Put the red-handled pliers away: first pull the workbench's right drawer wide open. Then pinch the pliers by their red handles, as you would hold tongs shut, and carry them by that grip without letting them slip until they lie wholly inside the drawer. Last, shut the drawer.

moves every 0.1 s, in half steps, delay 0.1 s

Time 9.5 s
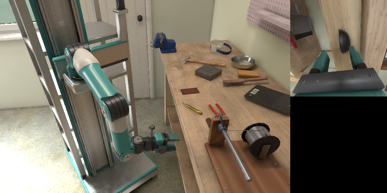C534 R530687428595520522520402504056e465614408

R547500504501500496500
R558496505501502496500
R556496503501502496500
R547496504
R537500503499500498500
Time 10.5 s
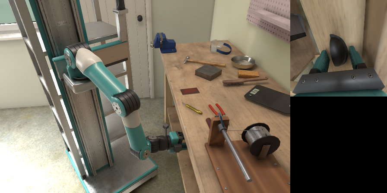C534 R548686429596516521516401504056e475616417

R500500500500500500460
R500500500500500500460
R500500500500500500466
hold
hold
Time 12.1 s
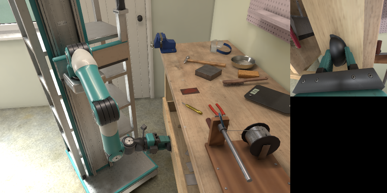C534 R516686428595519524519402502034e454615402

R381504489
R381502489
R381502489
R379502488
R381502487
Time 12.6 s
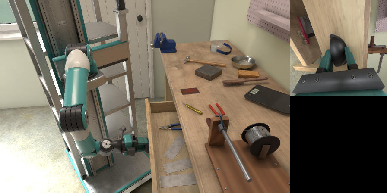C534 R490686426595520524521402502034e426615394

R383502489
R387502487
R398502488
R415502489
R432502492
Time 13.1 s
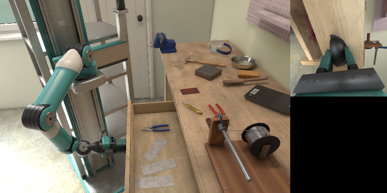C534 R465686425595521524521402501034e395612396

R446502494
R463500495
hold
R482500495489504506500
hold
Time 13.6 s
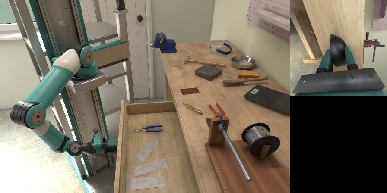C534 R457686425595521524521402501034e386611398

R482500495489504506517
hold
hold
hold
R500500500
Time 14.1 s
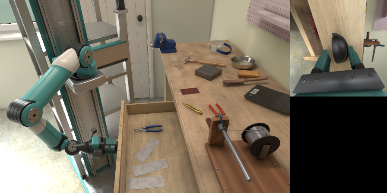C534 R454686424595524522523403505051e383609399

R487498498
R472492496496498501500
R464476499490490503500
R468460499485482507500
R482442502478470509500
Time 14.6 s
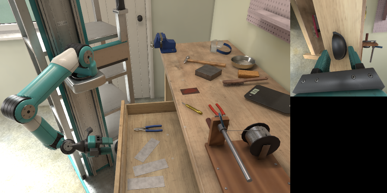C534 R449683424593526525525404511051e379605400

R497430503470462512500
R508420504464454513500
R516416505461448515500
R530418507459444515500
R542428508458446513500
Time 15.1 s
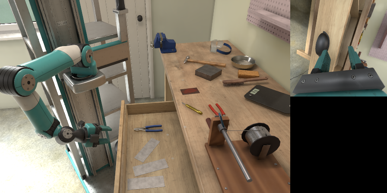C534 R450664425575547546524415547051e393572393

R557440509458446513500
R570454509460446513538
R583466511460444513500
R588474512459444511500
R597480514457444511500
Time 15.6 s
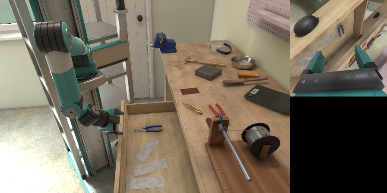C534 R467651427543573553500442581089e430542402

R598484513457446511500
R603488514457446511500
R603488514457446509500
R605488515457446509500
R606488517457446509500
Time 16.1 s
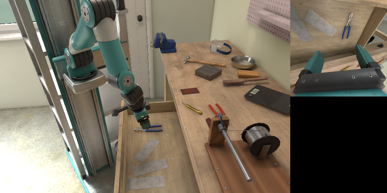C534 R492647430512593534461473588089e461529426

R610488518457446509500
R609488518457448509500
R609486518457448509500
R611486519455446510500
R609486520455448510500
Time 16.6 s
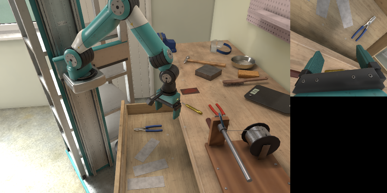C534 R521644435495600497424499565089e480530451

R612486521456448508500
R612486521456448508500
R614488523454448508500
R617490524454446508500
R616494522454446508500
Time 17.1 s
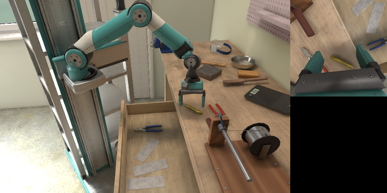C534 R550640441499590457403509522089e494542472

R609500520456450508500
R597504522458454507500
R581508516464460505500
R565512513471466503500
R544512505482476502500
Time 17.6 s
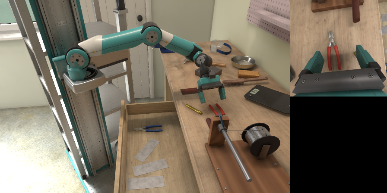C534 R575640447517571432402503479089e503569487

R526508504487486500500
R513504500492494501500
hold
hold
hold
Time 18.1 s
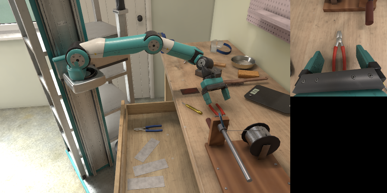C534 R580641448523565428405500470089e504580490

R501516497502500499492
R503532495
R502546493502502499500
R501546496
R499544496
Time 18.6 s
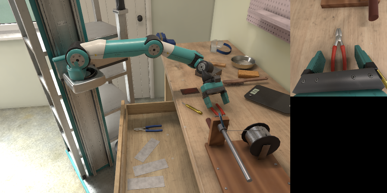C534 R580648447522566428404501471081e505585489

R499536498
R500520500
hold
hold
R500500500503500501460
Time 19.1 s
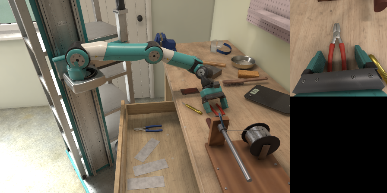C534 R580654446522566428404501471081e504592489

R500500500503500501460
R500500500500500500460
R500500500500500500460
R500500500500500500490
R500500500500500500490
R500500500499500498490
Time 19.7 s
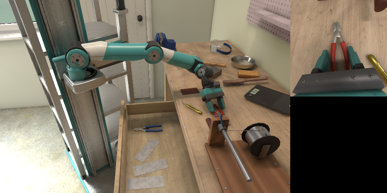C534 R580654446522567429404500471050e505592489

hold
hold
R500500500498500501500
hold
hold
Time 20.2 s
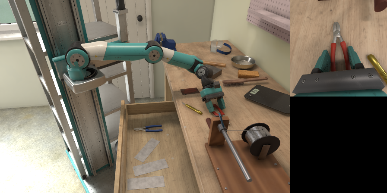C534 R580654446522567429404500471050e505592489

hold
R500484500
R500466500
R495446506
R485442513
R463450528
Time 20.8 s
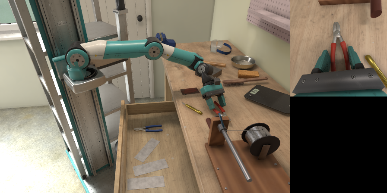C534 R580648447522567429404500471050e505585489

R439464540
R420478544
R405486536501498502500
R395494520
R390500505
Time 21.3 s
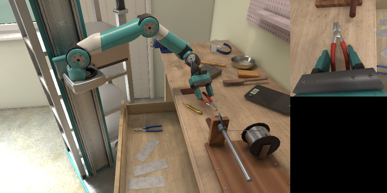C534 R564640456523566429405501470050e499558495

R396506489
R405510480
R430510478498500501500
R453508485
R477504493
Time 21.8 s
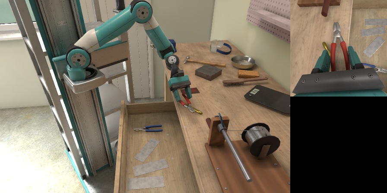C534 R539641453523567429405501469050e492544495

R491502497
hold
hold
R486506494
R469512487
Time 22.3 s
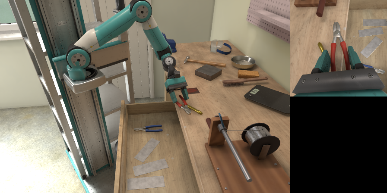C534 R537642452523566429405500469050e492543495

R444524476
R431538467
R431562461
R446582461
R465598461
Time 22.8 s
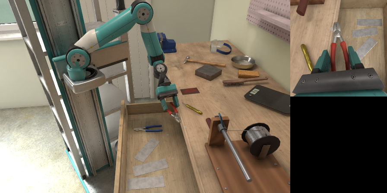C534 R523650446524566429405500469050e494547492

R483604466
R496606468
R503606470502498499500
R511590474
R515572481
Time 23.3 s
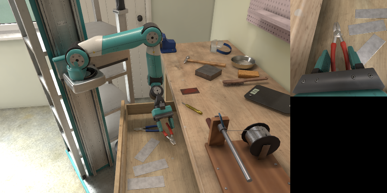C534 R519677437523567429405500469050e504572486

R513554489
R507542496
R502534499
R500530500
R499518503
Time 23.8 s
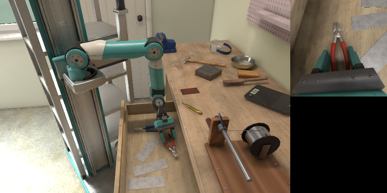C534 R521691434524567430405501468050e505586483

hold
hold
R500500500
R500502500500500500518
hold
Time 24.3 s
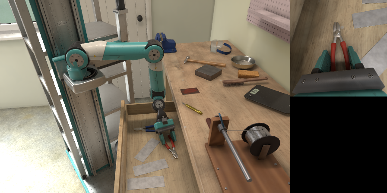C534 R521693434524567430405501468050e505588483

hold
hold
R499498498
R499484498
R497468497
R481452491508504499500
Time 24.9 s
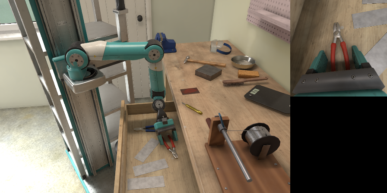C534 R521693434524567430405500468068e505587483

R457446484515508502460
R433444475523512501460
R416452472530514501463
R404452467534516502500
R405454471534518502500
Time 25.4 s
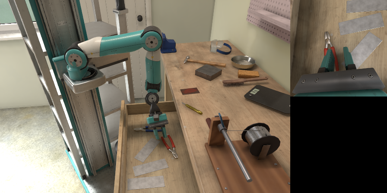C534 R508680429519577439403505476023e503567471

R403452472535520499500
R402452474535520497500
R400454477534520495500
R401458479536520495500
R404468480540522494500
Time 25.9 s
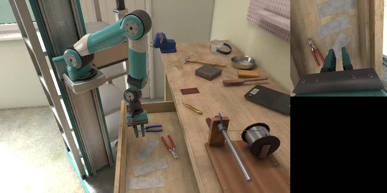C534 R483668423512592462401511495020e488545443

R407480483543524489500
R413496490543524484500
R417508495542526480500
R422518504541526479500
R426524517539526477500
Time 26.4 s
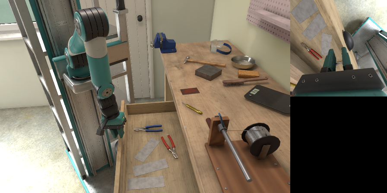C534 R460664419518598494404519521020e453537413

R434532529536526474500
R444538541535528472500
R459546549533530473500
R473550555531530473500
R485556559533530471500
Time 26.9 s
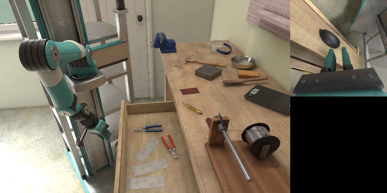C534 R445672427542589518418528550020e415555394

R497556556531528471500
R509558554530530469500
R517558547529530472500
R523552539525528473500
R525542528519522479500
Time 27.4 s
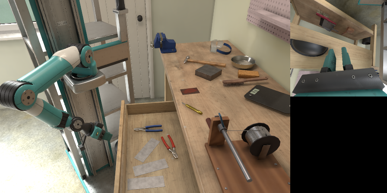C534 R445687441569568525443529577020e386590395

R522530518512516484500
R516520510507510489500
R508508504505506494500
R503502501
hold
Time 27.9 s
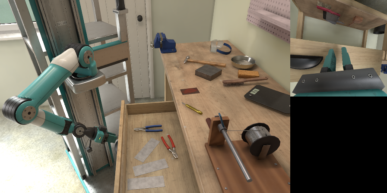C534 R449694446580556522458527587020e379607401

hold
R513500500500498500500
R525502500
R542502499500498500500
R552500500
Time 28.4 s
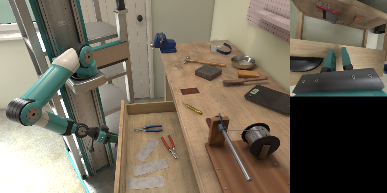C534 R453694446580556522457526587020e383608399

R568500502499498498500
R594500504
R609502506501498496500
R619502506
R623502505501498496500
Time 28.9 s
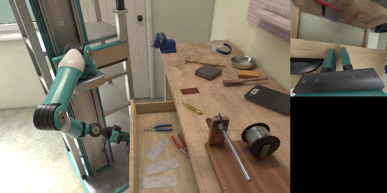C534 R471694447580554525456527586019e409611393

R625502505499498496500
R623502505498500494500
R623504505498500494500
R623504505498498494500
R626502506498498494500
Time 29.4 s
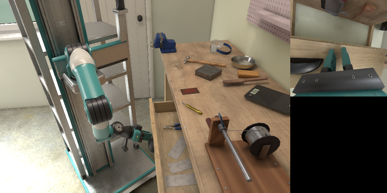C534 R499694448582551526456528585019e452610399

R626502508498498494500
R626502508498498492500
R623502510498498492500
R618500509498498492500
R603500507496498495500
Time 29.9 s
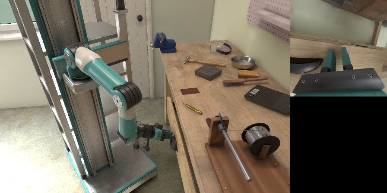C534 R526695450585546526457531585019e478606416

R586500506496498495500
R569500507
R561500506499498496500
R550498507
R544496507
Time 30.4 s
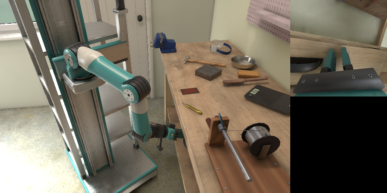C534 R541695451587543525459533585019e486605425

R535496506497496499500
R523496505
hold
hold
R497496505
R478496503497496499540
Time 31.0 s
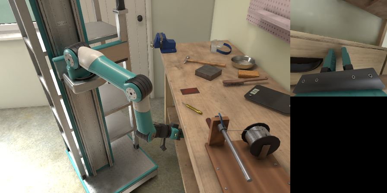C534 R545695451587543525459534585020e488605427

R447496498498498501540
R424492492499498503540
R412482492500500500540
R418474492500500500528
R436474495
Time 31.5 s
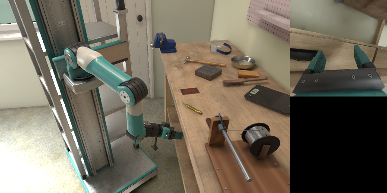C534 R532692450586543526458535584088e482605420

R460478498499500498500
R482488502
hold
R500500500
hold
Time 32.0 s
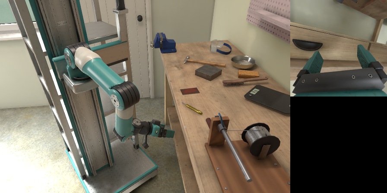C534 R522688450587543526458535584094e476604413

hold
hold
hold
R500500500
hold
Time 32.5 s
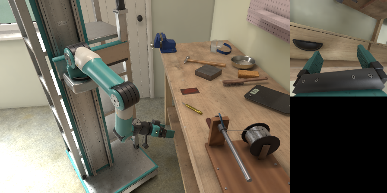C534 R522688450587543526458535584094e476604413

hold
hold
hold
hold
hold
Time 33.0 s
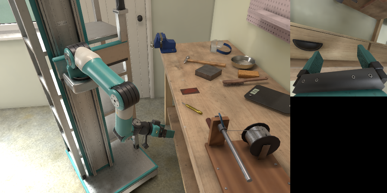C534 R522688450587543526458535584094e476604413

done
